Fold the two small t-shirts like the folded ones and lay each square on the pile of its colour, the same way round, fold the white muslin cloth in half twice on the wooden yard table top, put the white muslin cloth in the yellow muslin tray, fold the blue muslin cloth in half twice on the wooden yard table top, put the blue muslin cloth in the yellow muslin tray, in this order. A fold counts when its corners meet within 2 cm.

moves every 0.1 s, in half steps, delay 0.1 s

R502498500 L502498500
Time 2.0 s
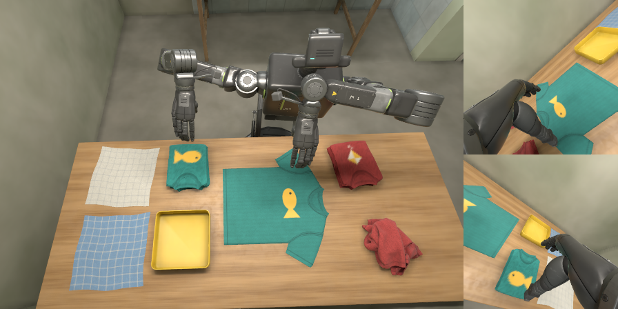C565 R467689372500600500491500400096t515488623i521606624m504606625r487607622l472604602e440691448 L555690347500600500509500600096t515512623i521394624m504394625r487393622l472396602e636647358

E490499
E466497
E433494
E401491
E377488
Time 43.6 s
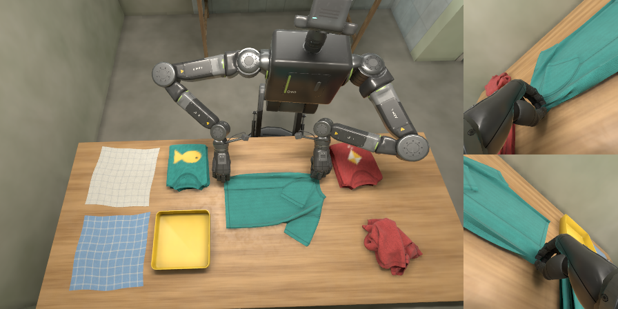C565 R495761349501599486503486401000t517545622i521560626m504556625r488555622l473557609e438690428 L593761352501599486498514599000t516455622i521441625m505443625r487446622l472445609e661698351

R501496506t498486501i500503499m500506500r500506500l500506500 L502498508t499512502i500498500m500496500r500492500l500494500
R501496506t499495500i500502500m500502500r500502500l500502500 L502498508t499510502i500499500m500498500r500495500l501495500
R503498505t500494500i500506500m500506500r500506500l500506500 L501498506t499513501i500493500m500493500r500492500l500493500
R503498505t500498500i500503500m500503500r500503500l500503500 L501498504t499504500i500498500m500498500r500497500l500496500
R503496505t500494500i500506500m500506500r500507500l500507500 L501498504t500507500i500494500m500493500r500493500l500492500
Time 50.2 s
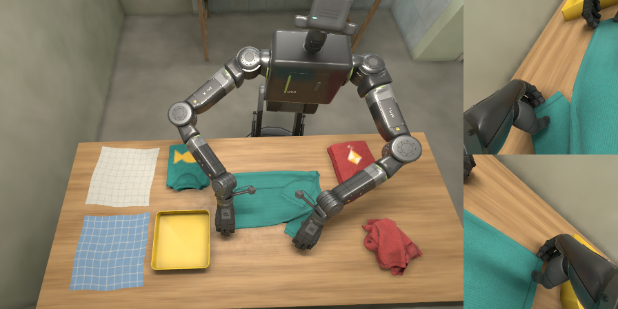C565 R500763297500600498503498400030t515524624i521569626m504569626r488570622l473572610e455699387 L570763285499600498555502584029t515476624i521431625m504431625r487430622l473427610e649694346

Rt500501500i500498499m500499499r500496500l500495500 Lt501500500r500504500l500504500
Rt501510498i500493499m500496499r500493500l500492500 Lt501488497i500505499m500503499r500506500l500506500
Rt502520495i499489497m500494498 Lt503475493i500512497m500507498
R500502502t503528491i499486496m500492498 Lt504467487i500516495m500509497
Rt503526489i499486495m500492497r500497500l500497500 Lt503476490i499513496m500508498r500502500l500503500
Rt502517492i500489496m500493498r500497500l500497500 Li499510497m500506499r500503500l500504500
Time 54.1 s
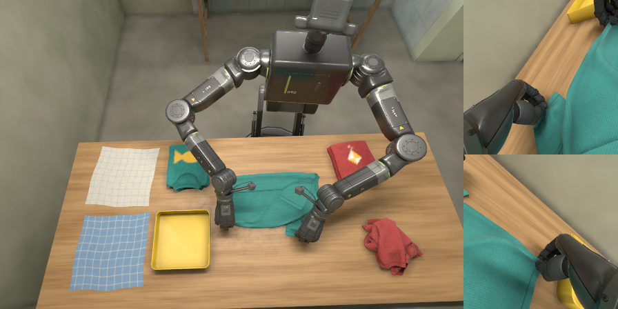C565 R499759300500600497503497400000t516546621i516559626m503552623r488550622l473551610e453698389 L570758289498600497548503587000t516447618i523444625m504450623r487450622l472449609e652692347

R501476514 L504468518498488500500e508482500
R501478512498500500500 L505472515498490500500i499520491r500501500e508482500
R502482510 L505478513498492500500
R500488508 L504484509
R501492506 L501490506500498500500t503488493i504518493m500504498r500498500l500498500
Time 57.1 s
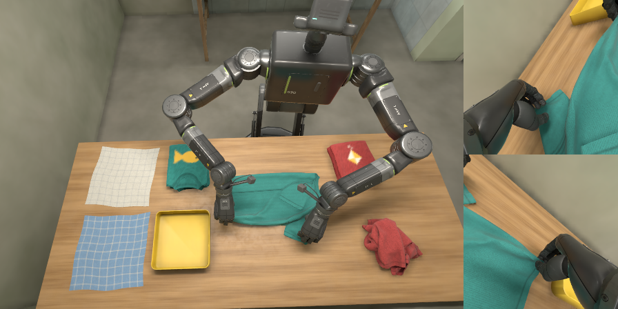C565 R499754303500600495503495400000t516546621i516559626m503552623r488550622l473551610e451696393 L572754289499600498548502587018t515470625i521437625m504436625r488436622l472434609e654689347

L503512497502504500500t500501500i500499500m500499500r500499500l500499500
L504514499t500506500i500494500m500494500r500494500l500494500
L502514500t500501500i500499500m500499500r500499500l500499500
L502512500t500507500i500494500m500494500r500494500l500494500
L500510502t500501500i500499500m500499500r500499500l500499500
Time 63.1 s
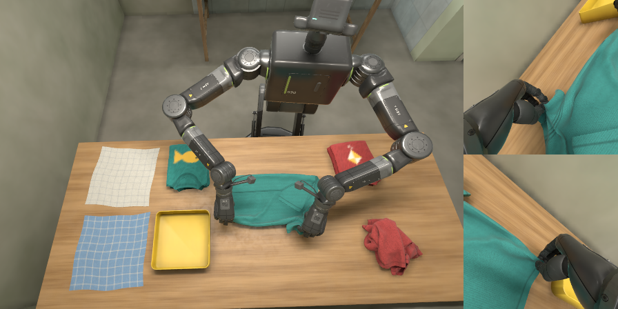C565 R499754303500600495503495400000t516546621i516559626m503552623r488550622l473551610e451696393 L573753292498600495537505593000t516447619i527446625m504448623r488450622l473449609e655690347

L501492504i497522490
Lt505483490
Lm501509496
hold
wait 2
R501494506498500498500 L502492508498496500500
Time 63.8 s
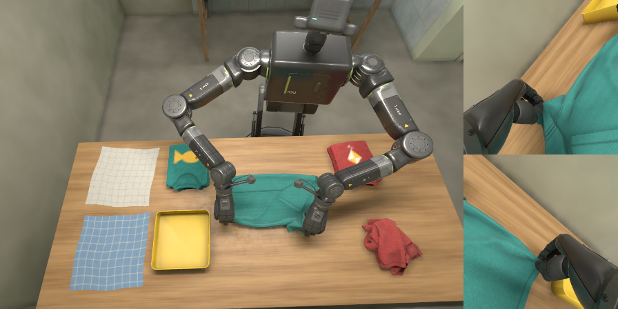C565 R499754303500600495503495400000t516546621i516559626m503552623r488550622l473551610e451696393 L573751293498600495535505594000t513446618i518440627m503445625r488451622l473449609e655689347

R502492508496500499500 L503488514496494501500
R500492510494500501500 L502486516496492501500e504492501
R501492512496500501500 L502486516496492501500e500494500
R501490512496500499500 L500484520494492501500e504492501
R501490512494500499500 L503486522494490501500
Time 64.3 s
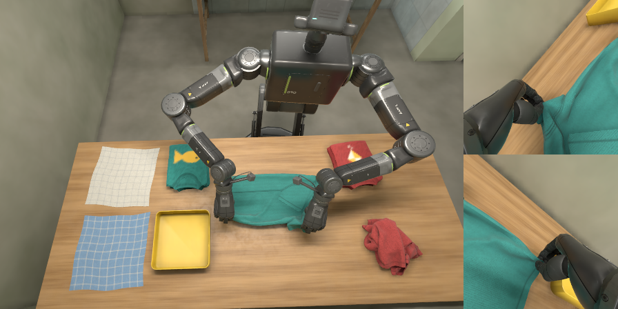C565 R499753305500600492503492400000t516546621i516559626m503552623r488550622l473551610e449696395 L573749296498600493530508595000t514446619i518440627m503445625r488451622l473449609e656688348

R501492514494500499500 L501486524494488501500
R499492515494500499500 L501486524494486501500
R499490515492500500500 L500484529492486502500
R501490514492500500500 L501486531492486502500
R501494514492500500500 L501488533492484502500
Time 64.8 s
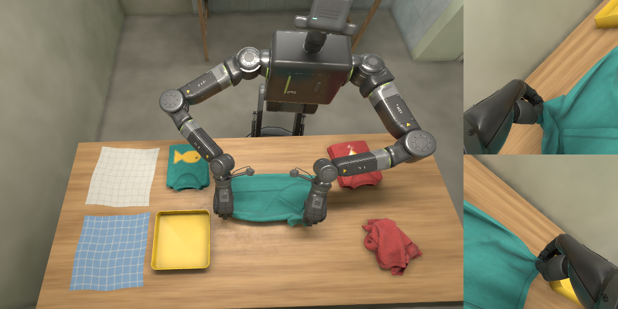C565 R499751308501599486503486401000t516546621i516559626m503552623r488550622l473551610e447696399 L573745301497599486519514597000t514446619i518440627m503445625r488451622l473449609e656688348

R501496514490500500500 L501492533492482502500
R501496514490500500500 L502496534490480500500
R501498512490500500500 L502500534490480500500
R501502512490500500500 L500506537490480500500e472512494
R501504512490500500500 L500510537489478498500e468514493
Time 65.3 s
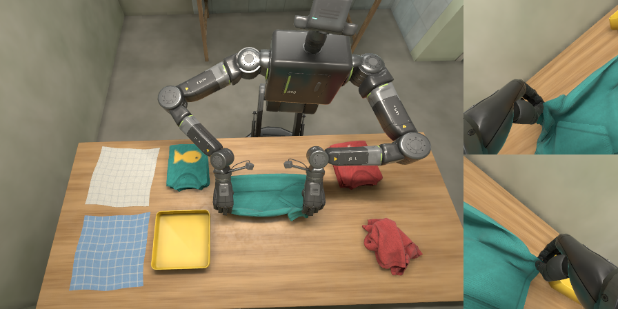C565 R498750310501597478503478403000t516546621i516559626m503552623r488550622l473551610e445697404 L573744310499597478503522597000t514446619i518440627m503445625r488451622l473449609e653691347

R502506510489500498500 L500512535489480498500e464520494
R502508508489500498500 L502516534489480498500e464524496
R502510508490502500500 L501518533489480498500
R502508508490500500500 L500516527489482498500
R502510508490500500500 L501520522491484498500
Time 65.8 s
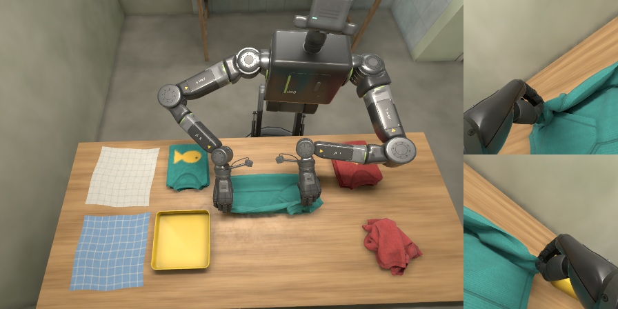C565 R498752312501595469503469405000t516546621i516559626m503552623r488550622l473551610e444699408 L573748318505595468485532594000t514446619i518440627m503445625r488451622l473449609e644696346

R501510506492500500500 L500520520493486497500
R503512505494500499500 L500520518495490497500
R503514503494500499500 L502520516496490499500
R503514503494500501500e500506502 L501518512494490499500
R501514504496500501500e500502500 L501518512494492499500
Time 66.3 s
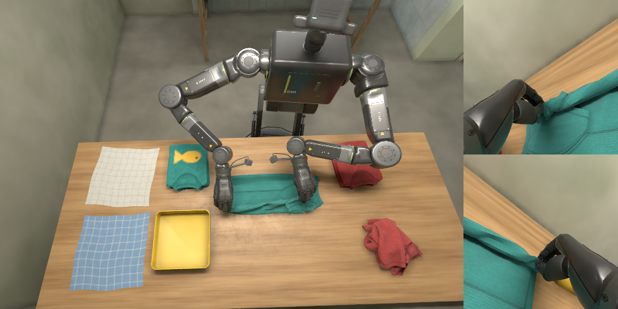C565 R498756313502592462503462408000t516546621i516560626m503552623r488550622l473551610e444702410 L573753323510593464475538589000t514446619i518440627m503445625r488451622l473449609e637703346

R500510502496500499500 L500518510496494499500e480506500
R501510504496500499500 L502516508496494499500e481496498
R503510503496500501500 L502514508498494498500e479490497
R502510502 L502512508498496498500e478488495
R502506502498500500500 L501508504e485492497
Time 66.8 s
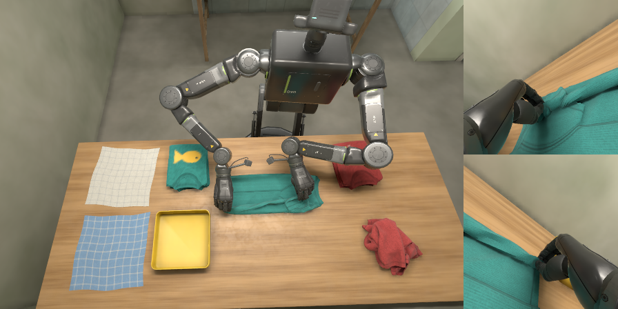C565 R498760314502591458503458409000t516546621i516560626m503552623r488550622l473551610e444703410 L573758325513591461470542586000t514446619i518440627m503445625r488451622l473449609e632704347

Le494498499
hold
hold
Li502523490
Rt502516493i503481493m501497499r500502500l499502500 L502498502500502500500t504490495i502520492m501507497r500498500l499498500
R500496502t500502500i504490497m501502501r500506500l500504499 L503498503t502505502i502511496m501501499r500494500l499495500
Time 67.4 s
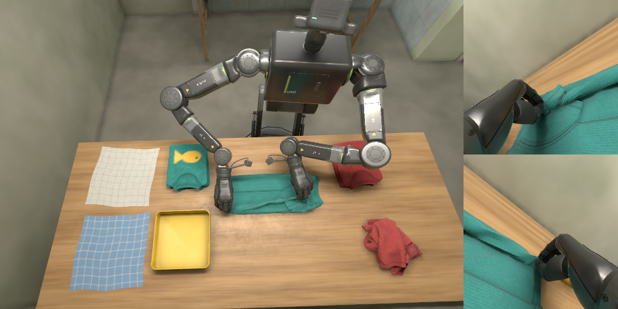C565 R498761314501591458503458409000t516546621i516560626m503552623r488550622l473551610e444704411 L573759325514591460470542585000t514446619i518440627m503445625r488451622l473449609e630703346

R501496504t498490503i504497499m501506502r500507500l499508500 L503498503502504502500t501516505i502504498m501498500r500493500l500495500
Rt497488503i503499499m501507501r500508500l500506500 L503498505502504502500t500520506i500501498m500495500r500493499l501494500
R501498506502500500500t497489502i501499499r500504500l500506500 L503498505502504502500t500521506i500503498r500495500l500495500
R501498506t499492501i501503500m500504500r500504500l500505500 L501498506502504502500t501513503i500497500m500496501r500495500l500494500
R501498506502500502500t500497500i500503500r500503500l500504500 L501496506502506502500t500505500r500496500l500495500
